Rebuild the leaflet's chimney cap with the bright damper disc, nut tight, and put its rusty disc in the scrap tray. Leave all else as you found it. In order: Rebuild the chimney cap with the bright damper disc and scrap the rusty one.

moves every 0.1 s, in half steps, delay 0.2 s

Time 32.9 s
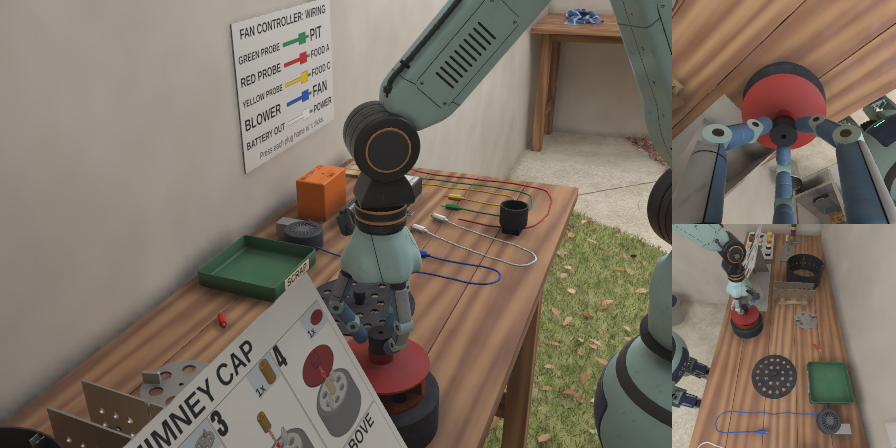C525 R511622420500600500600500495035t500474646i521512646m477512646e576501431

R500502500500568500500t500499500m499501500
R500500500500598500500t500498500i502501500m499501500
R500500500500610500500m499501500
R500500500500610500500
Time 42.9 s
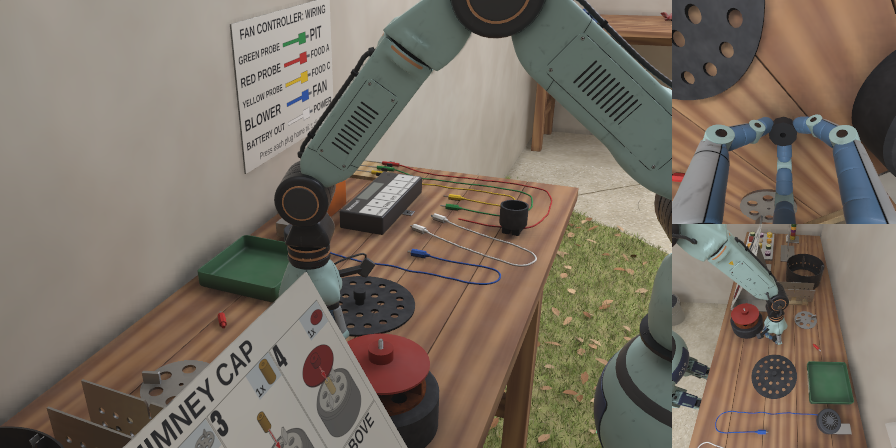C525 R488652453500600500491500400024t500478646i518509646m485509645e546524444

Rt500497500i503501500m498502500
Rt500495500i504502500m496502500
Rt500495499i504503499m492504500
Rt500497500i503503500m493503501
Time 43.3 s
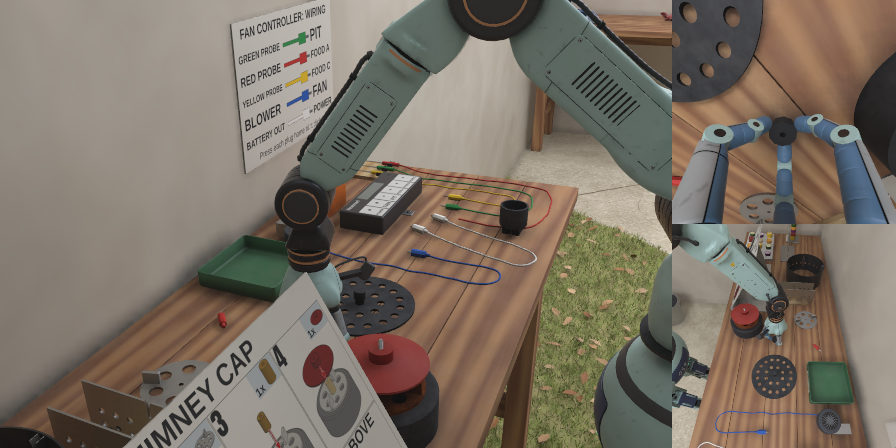C525 R488652453500600500490500400030t500475647i521511647m483511646e546524444

R500496500t500499500
R500480500t500501500
R500458500
R502434496500502500500
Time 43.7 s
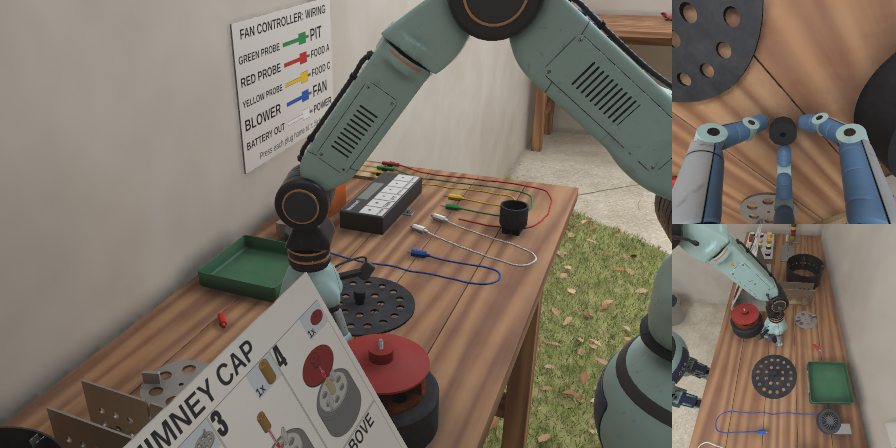C525 R488651453500600500490500400040t500471647i524513646m476514646e547523444

R506418491500506500500
R514414478500510500500
R524418464500510500500
R535430448500510500500
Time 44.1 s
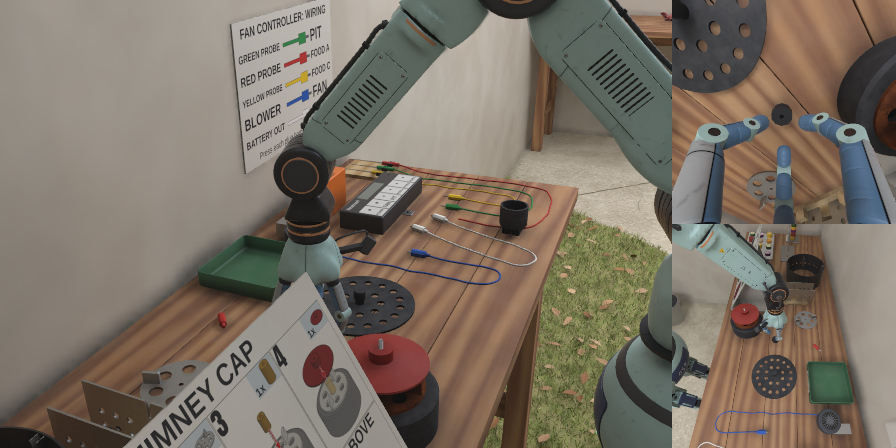C525 R489636451500600500487500401040t500472646i524514646m476514647e556514441

R542446436499510498500
R549458429499510498500
R551466425499510498500
R551472425499510498500
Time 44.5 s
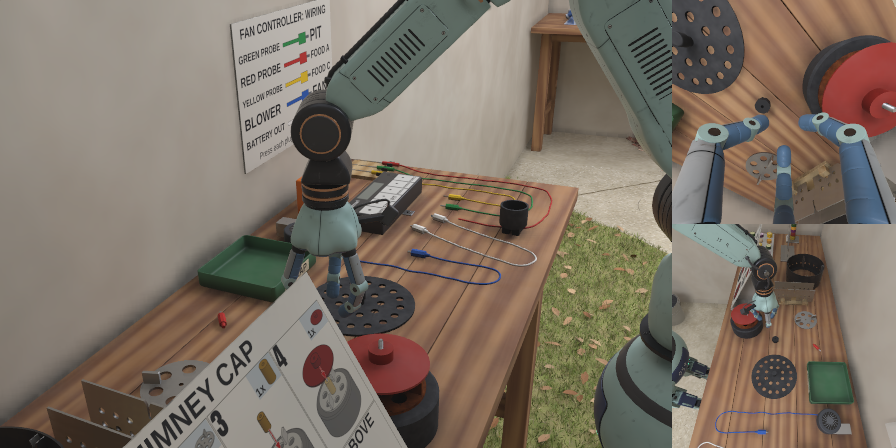C525 R497622439499600500480500402040t500472646i524514646m476514647e569505435

R549478429499508498500
R539486440499506498500
R529494457499506498500
R513498477
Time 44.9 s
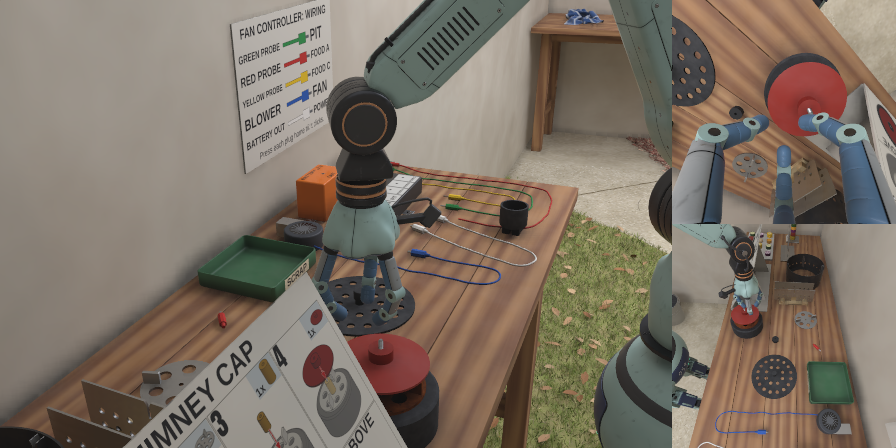C525 R508616424499600501473501404040t500472646i524514646m476514647e579500431

R504500492
hold
hold
R501514502
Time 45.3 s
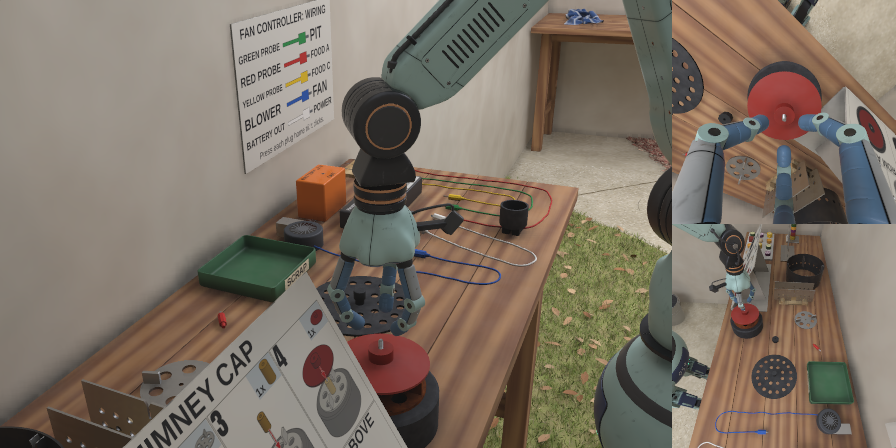C525 R511615420500600501471500404040t500472646i524514646m476514647e580500431

R501532502
R500542500
R500542500
R502536499
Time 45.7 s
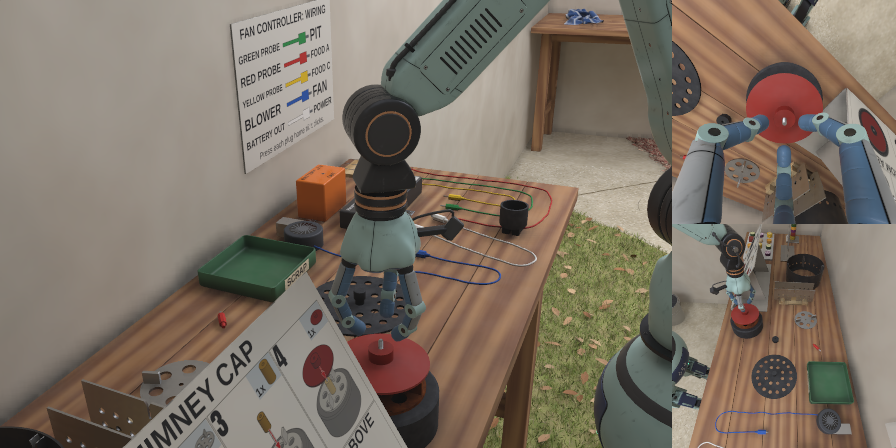C525 R511620420500600500471500404040t500472646i524514646m476514647e576501431

R500528500t500504500i496498500m504498500
R500518500
R500510500t500504500i496498500m504497500
Rt500504500i496498500m504497500
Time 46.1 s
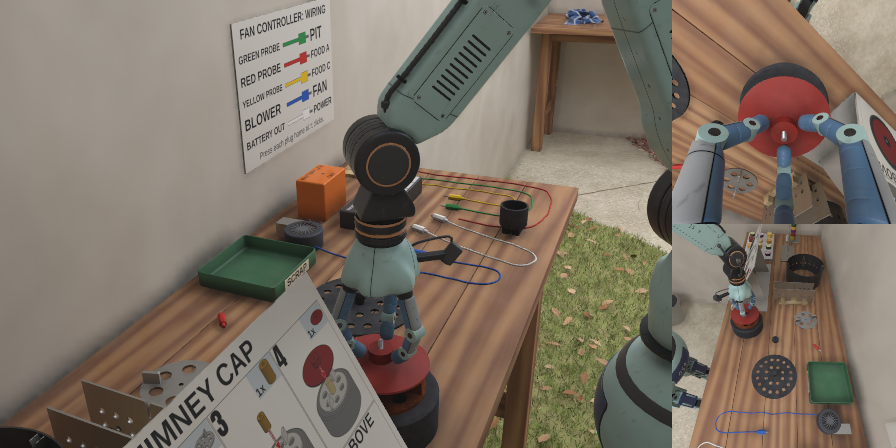C525 R511627420500600500471500404036t500474646i523513647m477513647e572503430

Rt500504500i496498500m504497500
Rt500504500i496498500m505497500
Rt500501500i497499499m504498499
Rt500506497i491495495m510495495
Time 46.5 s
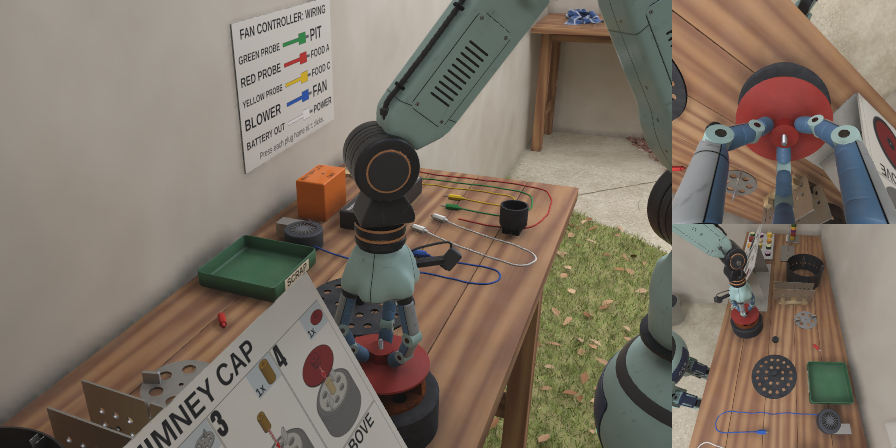C525 R511628420500600500471500404028t500478647i519511647m481511648e572503430

Rt500511495i485492492m516491491
Rt500513494i484491491m517491490
Rt500512495
R500488500m516492492
R500470500
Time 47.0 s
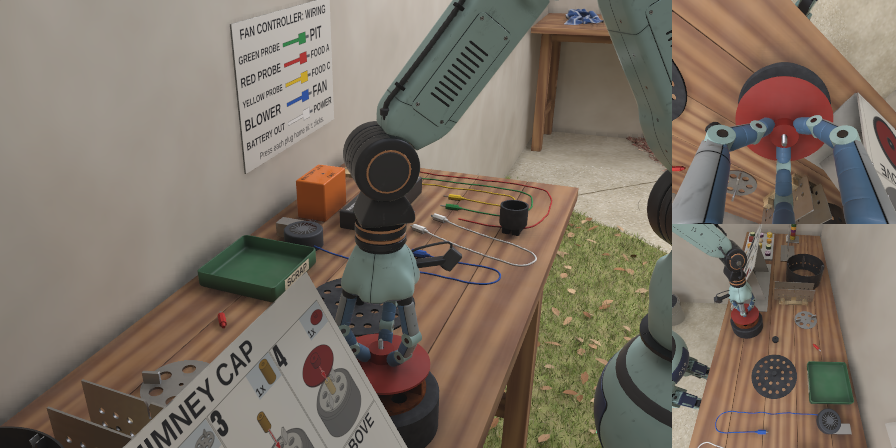C525 R511628420500600500471500404025t500480646i518510646m482510646e572503430

R502452499
R502442499
R503436505
R507432514
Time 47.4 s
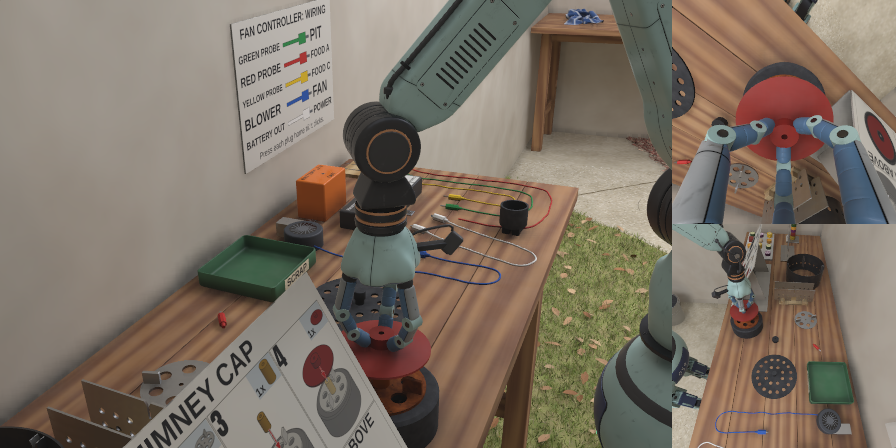C525 R511617420500600500471500404025t500480646i518510646m482510646e578501431

R518450534
R534488562
R545522578
R546542580
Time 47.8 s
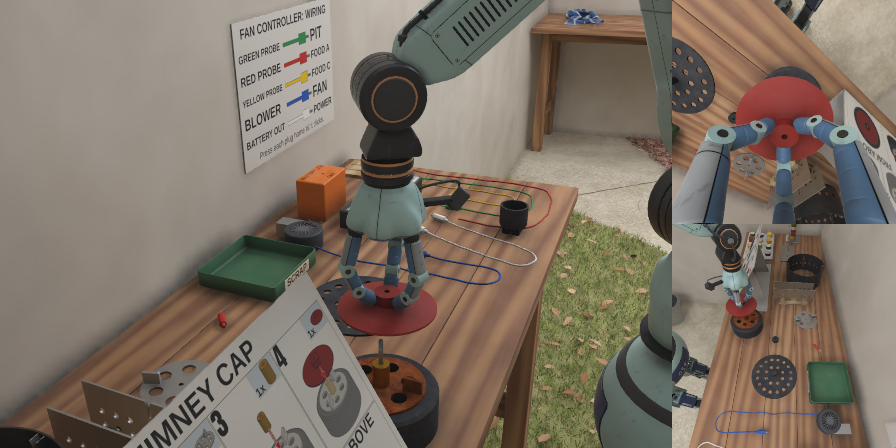C525 R515610427500600500471500404025t500480646i518510646m482510646e587498433

R543556575
R539564570
R537572567
R532578558
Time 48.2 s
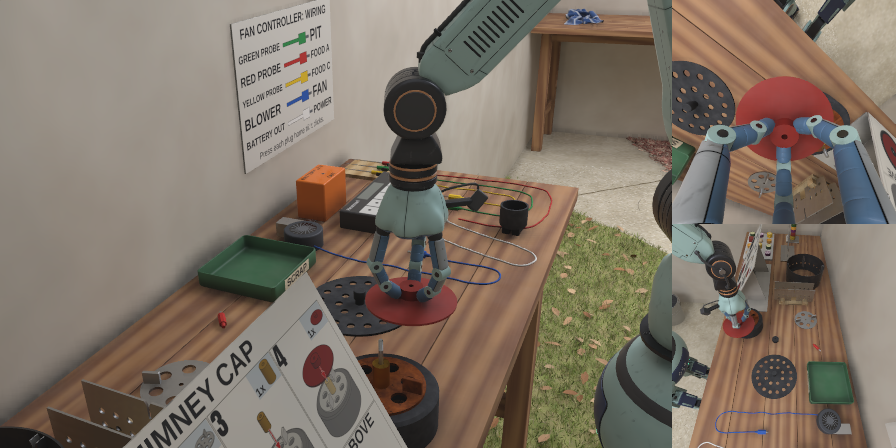C525 R525621444500600499471499404025t500480646i518510646m482510646e587498436

R526586545
R517590529
R508580516
R504566507
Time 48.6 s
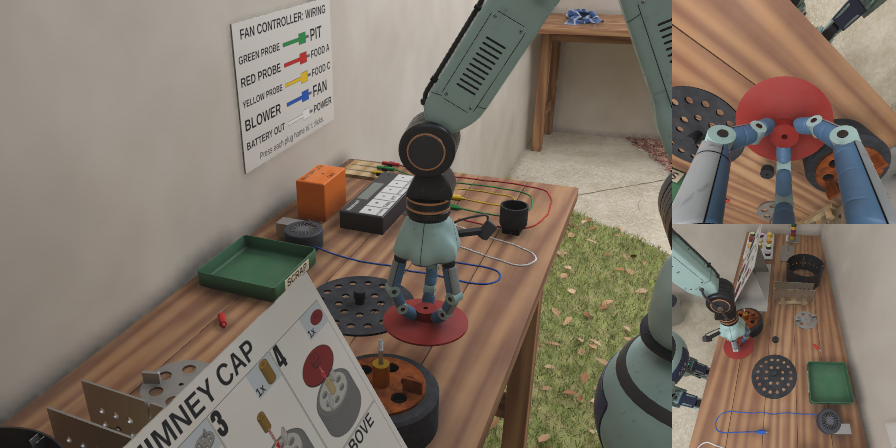C525 R530639454500600499471499404025t500480646i518510646m482510646e575503442

R503546501
R502526499
R500514500t500506498i492495497m508496497
Rt500499500i499500500m501500500
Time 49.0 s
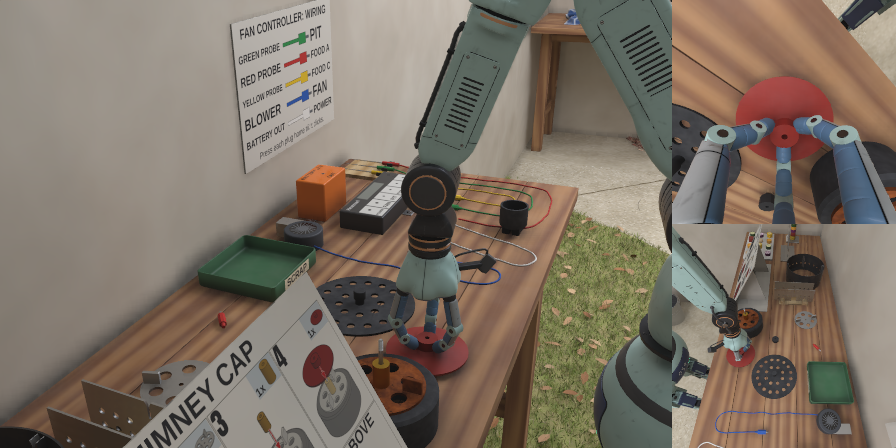C525 R531650455500600500471500404025t500480646i518510646m482510646e566508445

R500498500t500498500i502501500m498501500
Rt500496500i503502500m496502500
Rt500495500i505503500m495503500
Rt500495500m495503500
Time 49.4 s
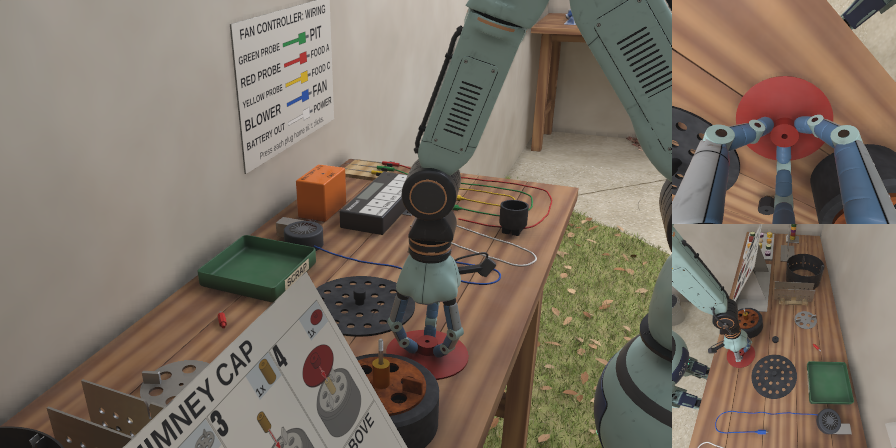C525 R530651455500600500471500404030t500477646i520511646m480511647e566508445

Rm497502500
R500488500i501501500
R500468500
R495446489500502500500t500501500i498499499m502499499
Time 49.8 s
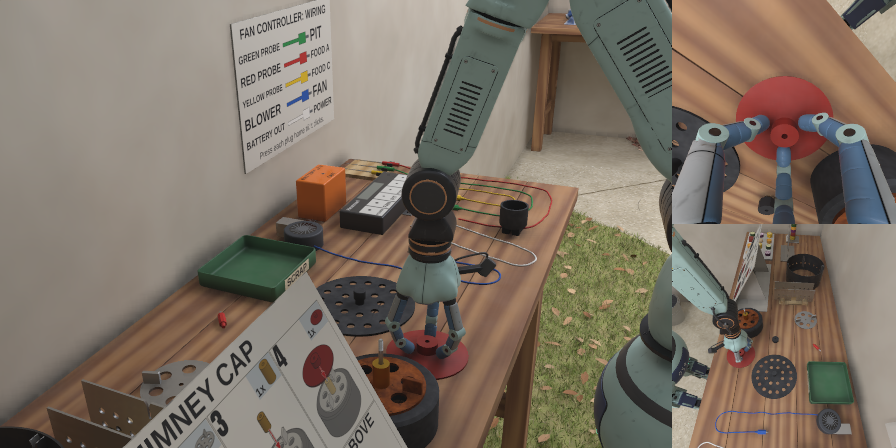C525 R530649455500600500471500404040t500472646i524514647m476514647e567508445

R486430471500504500500t500505498i492496497m508496497
R473430453500506500500t500501500i498499500m502499500
R463438438500508500500t500505499i494496498m506497498
R457446428500508500500t500501502i501500502m499500502
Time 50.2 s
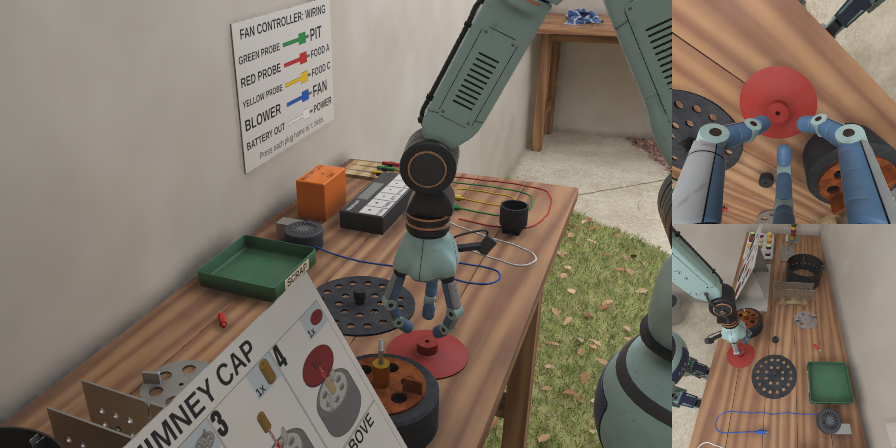C525 R526634447500600501467501405032t500475646i520512645m480512645e577502439

R455448422497508499500t500502499i497498499m504498499
R457452421497508499500t500498500i502501501m498501501
R455454422497508499500t500500501i501501501m499501501
R459464431498508501500t500500501
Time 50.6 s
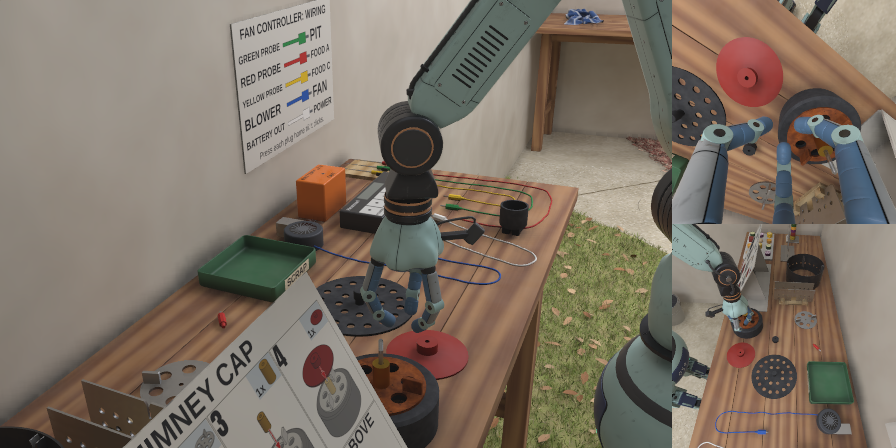C525 R518624433500600501462501407028t500477645i519510645m482510645e580500434

R468476445498506501500
R480486463
R491496482
R498500497
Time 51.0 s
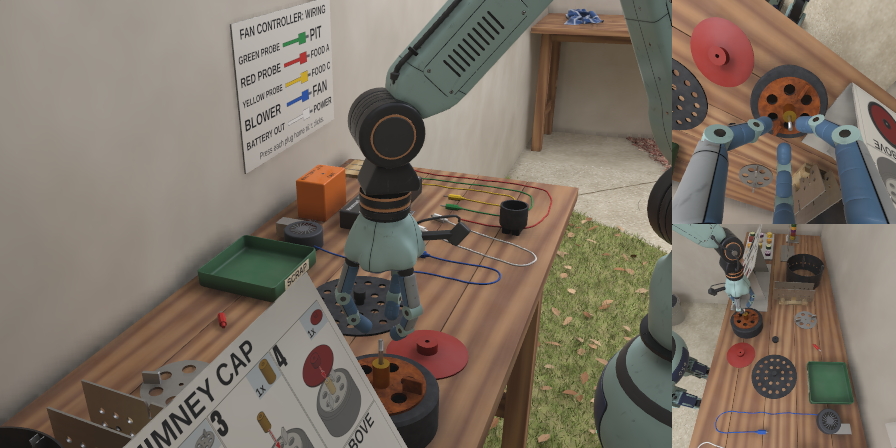C525 R512618420500600501458501409031t500476646i520512647m480512647e579500431

hold
hold
hold
R500524500
